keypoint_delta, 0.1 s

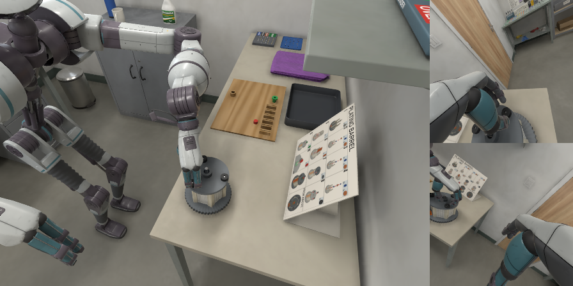R -362 504 193, 0 100 0, 96 0 -27, 119, tips 21 -14 152, 30 130 154, 6 130 155. L -90 665 469, -1 100 1, -27 -1 96, 32, tips 21 -32 153, 34 -84 154, 9 -84 154. Base. Camera 844, -1 73 68, 100 2 0

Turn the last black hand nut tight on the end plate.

R501500500499500500499500500i500500500m500500500 L499501499489500488515500510t500500500i500500500m500501500 B500500500
